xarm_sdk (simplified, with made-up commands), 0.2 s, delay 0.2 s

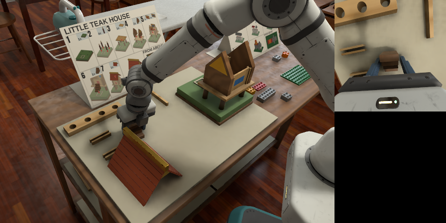R 662 88 33, 17 -10 -98, -52 -85 0, 56. Base. Camera 346 620 651, 27 -71 -66, -92 -40 5
arm.set_servo_cartesian([661.6, 87.8, 33.5, -179.7, -11.4, -31.4])
arm.set_gripper_position(434)
base.move(0.0, 0.0, 0.0)

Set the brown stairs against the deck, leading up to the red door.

arm.set_servo_cartesian([661.7, 88.0, 33.4, -179.8, -11.4, -31.2])
arm.set_gripper_position(125)
